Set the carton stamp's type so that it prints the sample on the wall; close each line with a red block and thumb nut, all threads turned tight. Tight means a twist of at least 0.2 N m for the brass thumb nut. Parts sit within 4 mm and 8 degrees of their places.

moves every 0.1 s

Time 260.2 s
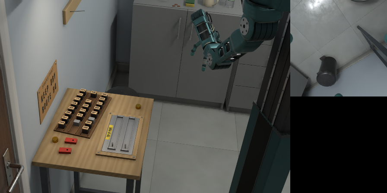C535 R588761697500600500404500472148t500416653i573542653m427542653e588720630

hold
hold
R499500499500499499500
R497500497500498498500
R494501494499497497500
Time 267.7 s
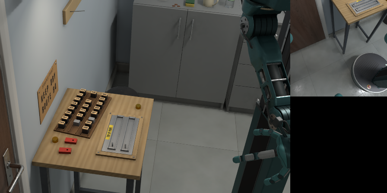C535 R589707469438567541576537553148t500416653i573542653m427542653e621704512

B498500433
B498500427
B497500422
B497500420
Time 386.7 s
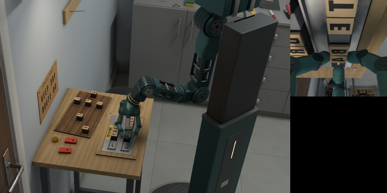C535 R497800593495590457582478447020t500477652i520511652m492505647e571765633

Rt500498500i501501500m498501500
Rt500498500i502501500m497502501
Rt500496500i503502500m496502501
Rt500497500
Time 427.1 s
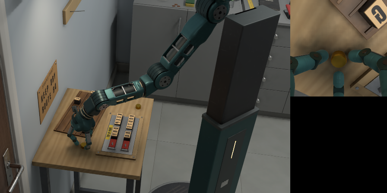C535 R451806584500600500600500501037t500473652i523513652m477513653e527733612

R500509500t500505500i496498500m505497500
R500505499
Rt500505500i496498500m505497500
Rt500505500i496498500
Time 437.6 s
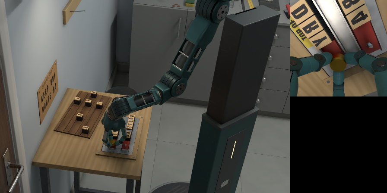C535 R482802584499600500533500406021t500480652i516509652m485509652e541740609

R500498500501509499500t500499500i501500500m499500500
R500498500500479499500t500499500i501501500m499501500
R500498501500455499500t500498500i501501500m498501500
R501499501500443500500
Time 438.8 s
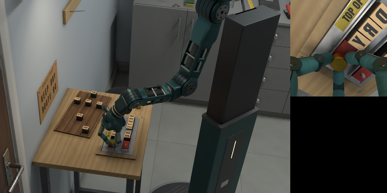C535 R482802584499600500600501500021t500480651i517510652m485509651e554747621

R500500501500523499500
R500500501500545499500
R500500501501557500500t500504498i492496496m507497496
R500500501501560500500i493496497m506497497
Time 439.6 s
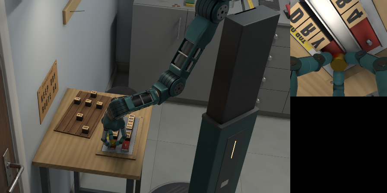C535 R481802584499600500530501405023t500479651i517510652m484509651e539739608

R501498500500478499500t500498500m499501500
R501499500499455500500t500498500i501501500m499501500
R501499501499443500500
R501499501500440500500t500500501i501501501m501499501
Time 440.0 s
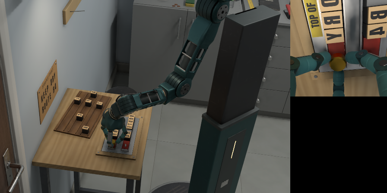C535 R482801584501600500581499441026t500477651i518511652m482510652e547743613

R500500500500440501500t500502501m499501501
R499502500499445501500
R499501500499465501500t500504501
R499500500499491501500t500501500i496498499m504498499
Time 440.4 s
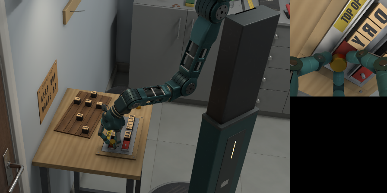C535 R482802584500600500600500500026t500480653i519511653m482511653e554747621

R500500500500521500500t500504498i492495497m509495497
R501501500500545500500t500508496i487493494m514492494
R500500499500557500500t500508497i491495496m511493495
R499500500500559500500t500508497i491495496m511493495
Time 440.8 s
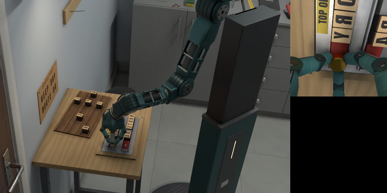C535 R482802584500600499581500441021t500480652i516509652m484509652e550745616

R499500500500560500500
R499499500501556500500t500506497i494496497m508495496
R500499501501536500500t500502499i498499499m503498499
R500498501501510500500t500499500i501500500m499500500
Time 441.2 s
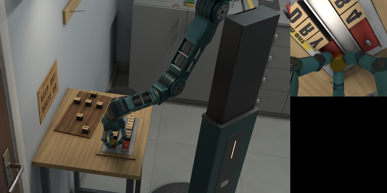C535 R482802584499600500530500405022t500480652i516510652m484509653e540739608

R500498501500478500500t500498500m499501500
R500499500500454500500t500498500i501501500m498501500
R501499501500443500500t500497500i501501500
R500499501500440500500t500502500m501499500
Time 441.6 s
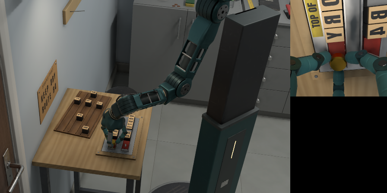C535 R482801584500600500581500441027t500477652i518511652m482510653e547743613

R500501500500440500500i497498499m504498498
R500502500500445500500t500506498i493496497m508495496
R500501500499465501500t500507497i489494495m511493494
R500500500499490501500t500508496
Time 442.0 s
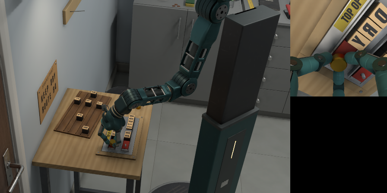C535 R482802584500600500600500500022t500480652i517510652m484509652e554747621

R500500500500522500500t500507497
R500500500500546499500
R500500500500557500500
R500500500500559500500
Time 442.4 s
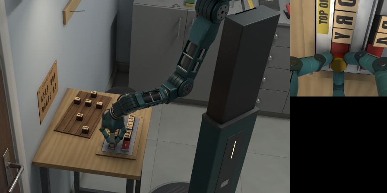C535 R482802584500600500586500450021t500480651i517510651m484509651e549745616

R500500500500560500500
R500499500500556500500t500505498i493496497m507496497
R500499500501535500500t500502499i498499499m503498499
R500498500501509500500t500499500i501500500m499500500
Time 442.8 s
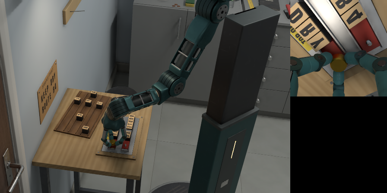C535 R482802584500600500530500405022t500480652i517510652m484509652e540739608

R500498500500478500500t500498500i501501500
R501499500500455500500t500498500i501501500m498501500
R501499500500443500500
R501499501500441500500t500501501i499499501
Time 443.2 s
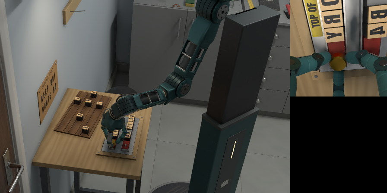C535 R482801584500600500574500433026t500477652i519511652m482510652e547743613

R500501501500440500500t500503501i497498501
R499502500500444500500
R499501500499464501500t500501499i498499498m502499499
R500500500499491501500t500503497i494497496m506496497
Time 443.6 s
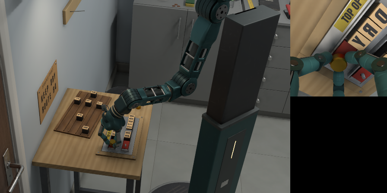C535 R482802584500600500600500501024t500479652i518510653m482510652e554747621

R500500500500522500500t500506496i490494494m510494495
R500500500500545500500t500504498i493496497m507496497
R499500500500557500500i495497498m505497498
R499500500500560500500t500504498i494497497m506496497
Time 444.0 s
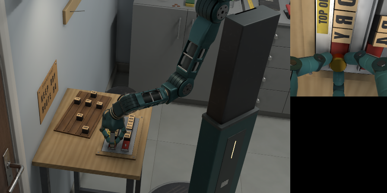C535 R482802584500600499581500441022t500480651i516509652m484509651e549745616

R500499500501560500500t500505498i493496497m507496497
R500499500501556500500i494496497m506496497
R500499501501535500500t500502499i498499499m502499499
R500498501500510500500t500499500i501500500m499500500
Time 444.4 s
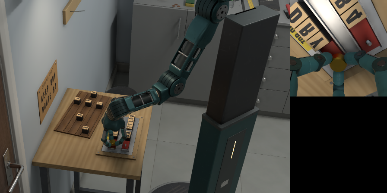C535 R482802584499600500530500405022t500480651i517510652m483510651e540739608

R500498500500478500500t500498500i501501500m499501500
R500498500500454500500i501501500m499501500
R501499501500443500500
R501500501500441500500t500498501i501500500m500500501
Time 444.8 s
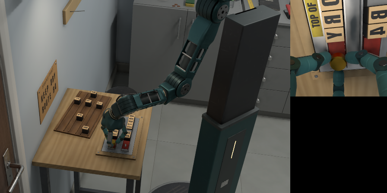C535 R482801584500600500581500441026t500478651i518511652m482510651e547743613

R500501501500440500500t500499500i498499499
R499502500500445500500t500503499i494497498m505497498
R499501500500465501500t500507498i490494496m509495496
R500500500500490501500t500507497i490494495m509495495
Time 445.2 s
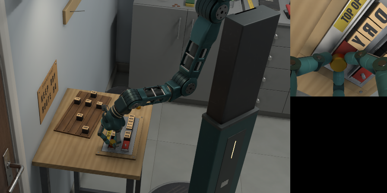C535 R482802584500600500600500499023t500479651i517510651m484509651e554747621

R500500500500522500500t500504499i492496497m506496497
R500500500500546500500t500502500i494497498m505497498
R500500500500557500500t500502499
R500500500500559500500t500503499i493496497
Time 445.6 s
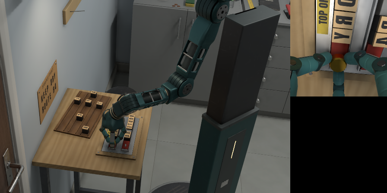C535 R482802584500600500586500449022t500479651i516509652m484509651e549745616

R500500500500559500500t500505498m507496496
R499499500500556500500t500504498i494497497m506497497
R499499500501536500500t500501499i498499499m502499499
R500498500501510500500t500499500i501500500m499500500
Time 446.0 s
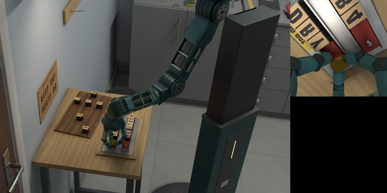C535 R482802584499600500531500405022t500479651i517510652m484509651e540739608

R500498500500478499500t500498500i501501500m499501500
R500499500499454499500m499501500
R501499500500443500500t500499500
R501500501500441501500t500500501i501501500m500500501
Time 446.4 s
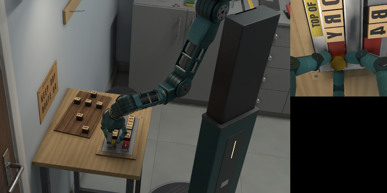C535 R482801584500600500574500433026t500477651i518511652m482510651e547743613

R500501501500441500500t500502502m502499501
R500502501500444500500t500502501
R499501501500464501500t500504500
Rt500502499i497498499m503498498
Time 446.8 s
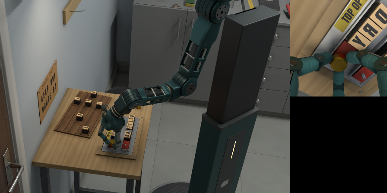C535 R481802584500600500600500501025t500480652i519511652m483510653e554747621

R500500500t500504498i492496497m508496496
R501500500500500500500t500504498i492495497
R500500500t500503498i494497498m507496497
hold
R500500500500504500500
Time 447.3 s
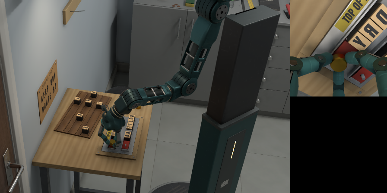C535 R482802584500600500600500501022t500481651i518510652m484509652e554747621

R500500501500524500500
R500500501500546499500
R500500501500558500500m506496497
R500500500500560500500t500505498i495497497m507495496
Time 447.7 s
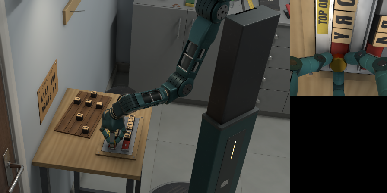C535 R482802584500600500580500440022t500480651i517510651m484509652e549745616

R500500500500560500500i494496497m508494496
R500499501500556500500i495497498m506495497
R500499501501536500500t500501499i498499499m502499499
R500498501501509500500t500499500i501500500m499500500
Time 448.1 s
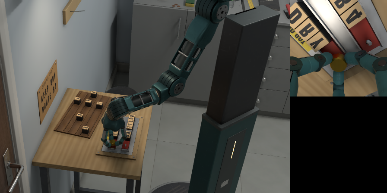C535 R481802584500600500529500404023t500480651i517510651m484509652e539739608

R501498501500478500500t500498500i501501500m499501500
R501498501500454500500t500498500i502501500m498501500
R501499501500443500500
R500500500500441500500t500501501i499499501
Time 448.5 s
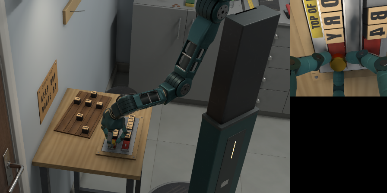C535 R482801584500600500581500441027t500478651i519511652m481511652e547743613

R500501500500440500500t500502501i497499501
R499502500499444500500t500503501
R499501500499465501500t500501500i498499499m503499499
R500500500499491501500t500504498i495497497m507496497
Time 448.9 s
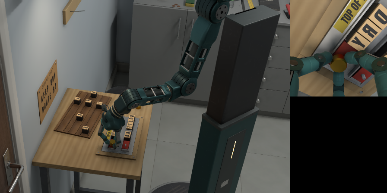C535 R481802584500600500600500499024t500479653i517510652m482511652e554747621

R501500500500522500500t500506497i492495495m510494496
R501500499500545500500t500503498i496497498m506497498
R500500499500557500500t500504498i496497498m506497498
R500500500500560500500t500505498i495497498
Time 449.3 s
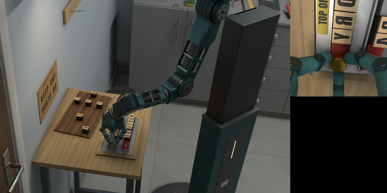C535 R482802584500600499580500440022t500480652i516509651m483510652e550745616

R500500500501560500500t500506498i493496497m507496497
R500499500501556500500t500505498i495497497m506496497
R500499500501535500500t500501499i498499499m502499499
R499498500500509499500t500499500i501500500m499500500
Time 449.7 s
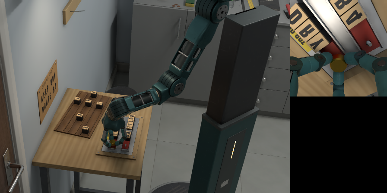C535 R482802584499600500530500405022t500480652i516509651m483510652e540739608

R500498500500478499500t500498500i501501500m499501500
R500498500500455500500t500498500i502501500m498501500
R501499500500443500500
R501500501500441500500t500502501i501501501m502499501
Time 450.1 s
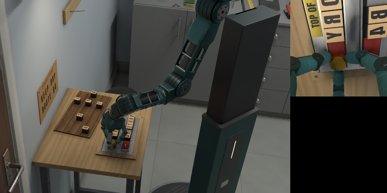C535 R482801584501600500581500441027t500477652i519511652m481511652e546743613

R500501501500441500500t500503501i501501501
R499502501499445501500t500504501
R500501501499465501500t500501499i497498499m503498498
R501501501500491501500t500503498i493496497m507496496
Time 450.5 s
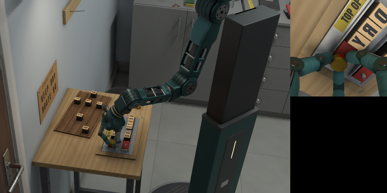C535 R482802584500600500600500499024t500480653i518511652m483510653e554747621

R501501500500521500500t500505497i491495496m509495495
R500501500500545499500t500504498i495497498m506496497
R499500500500557500500
R500500500501560500500t500505498i496497498m506496497
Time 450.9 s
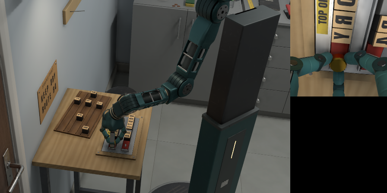C535 R482802584500600500580500440022t500480652i517510651m484509652e549745616

R500500500500560500500t500506497i494496497m507495496
R500499501500556500500t500505498i495497498m506496497
R500499501501535500500t500501499i499499499m502499499
R500498501501509500500t500499500i501500500m499500500
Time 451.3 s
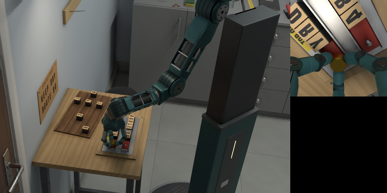C535 R482802584499600500529500404022t500480652i517510652m484509652e540739608

R500498501500478500500t500498500i501501500m499501500
R500498501499455499500t500498500i502501500m498501500
R501499501500443500500t500498500
R500500500500441500500t500501501i499499501m502499501
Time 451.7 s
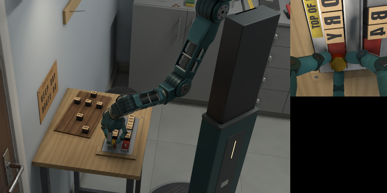C535 R482802584500600500581500441027t500477652i519511652m481511652e546743613

R500501500500441500500t500503501i497498501m500500501
R500501500499444501500m499500500
R500501500499464501500t500502499i498499499m503498498
R500501500500491501500t500505497i494497496m508496496
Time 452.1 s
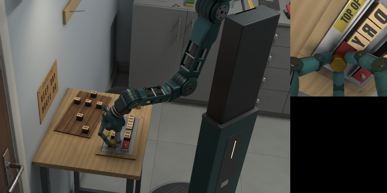C535 R482802584500600500600500500024t500479653i517510653m482510652e554747621

R500501500500522500500t500508496i491495495m512493495
R500500500500545500500t500505498i494497497m508496497
R500500500500557500500i495497498
R500500500500559500500t500505498i494496497
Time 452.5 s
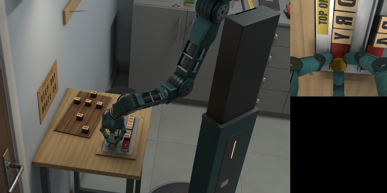C535 R482802584500600500580500440022t500480652i516509652m484509652e549745616

R500500500500560500500t500506497i493496496m509495496
R500499500501556500500t500505498i494496497m507496497
R500499500501536500500t500502499i498499499m502499499
R500498500500510500500t500499500i501500500m499500500
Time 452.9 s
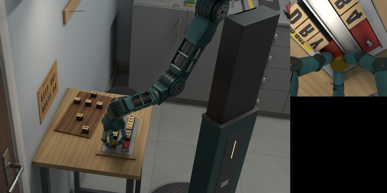C535 R482802584499600500529500404022t500480652i517510652m483510652e539739608

R500498500500478500500t500498500i501501500m499501500
R500498500500454500500t500498500i502501500m498501500
R501499501500443500500t500498500m498501500
R501500501500441500500t500502500m502499500
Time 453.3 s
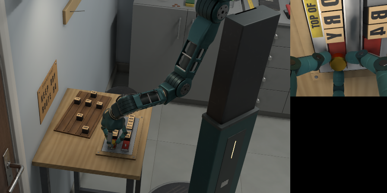C535 R482802584500600500581500441027t500477652i519511652m481511652e547743613

R500501501500441500500t500501500i498499500
R499501500500444500500t500504499i494496498m506496498
R500501501500465501500t500507497i490494496m510494495
R500501501499491501500i490494495
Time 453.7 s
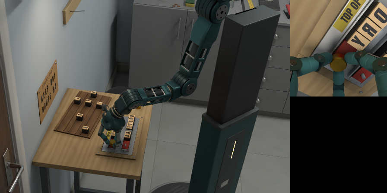C535 R482802584500600500600500499022t500480651i517510652m484509652e554747621

R500500500499522500500
R500500500500545499500i492495496
R499500500500557500500t500504498i494497497m507496496
R499500500501559500500t500505498i493496497m508495496
